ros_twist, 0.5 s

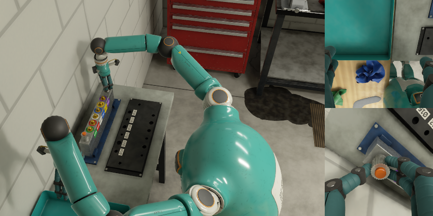R 606 -342 130, 0 1 -100, -70 71 1, 17, tips 0 -17 145, 12 17 146, -12 16 146. L 469 257 335, 0 0 -100, 0 -100 0, 126, tips 0 75 145, 12 -74 147, -12 -74 147. Base. Camera 42 757 1305, 17 -65 -74, -97 -24 -1

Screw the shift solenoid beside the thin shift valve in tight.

right_twist: {linear: {x: -0.004, y: 0.000, z: -0.001}, angular: {x: -0.01, y: -0.01, z: -1.87}}
right_gripper: {position: 0.002}
right_thumb: {thumb_x: 0.000, thumb_y: 0.000, thumb_z: 0.000}
right_index: {index_x: 0.000, index_y: 0.000, index_z: 0.000}
right_middle: {middle_x: 0.000, middle_y: 0.000, middle_z: 0.000}
left_twist: {linear: {x: 0.000, y: 0.000, z: 0.000}, angular: {x: 0.00, y: 0.00, z: 0.00}}
left_gripper: {position: 0.126}
left_thumb: {thumb_x: 0.000, thumb_y: 0.000, thumb_z: 0.000}
left_index: {index_x: 0.000, index_y: 0.000, index_z: 0.000}
left_middle: {middle_x: 0.000, middle_y: 0.000, middle_z: 0.000}
cmd_vel: {linear: {x: 0.000, y: 0.000}, angular: {z: 0.000}}
